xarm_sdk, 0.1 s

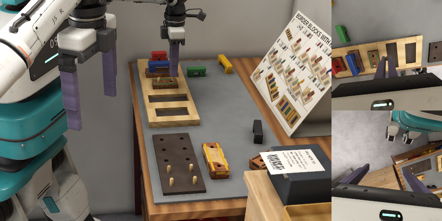R 334 -164 1154, 0 0 -100, 0 100 0, 128. L 267 475 935, 1 -1 -100, 48 -88 2, 9. Base. Camera 735 -833 1591, -31 81 -50, 93 36 2
right.set_servo_cartesian([334.1, -164.0, 1153.9, 179.9, 0.0, -180.0])
right.set_gripper_position(850)
left.set_servo_cartesian([267.3, 474.9, 935.1, 179.1, 0.0, 28.5])
left.set_gripper_position(58)
base.move(0.0, 0.0, 0.0)

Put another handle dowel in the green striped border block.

right.set_servo_cartesian([334.2, -164.1, 1153.9, 180.0, 0.0, -180.0])
left.set_servo_cartesian([246.1, 516.6, 932.1, 179.7, 0.0, 28.6])
left.set_gripper_position(0)
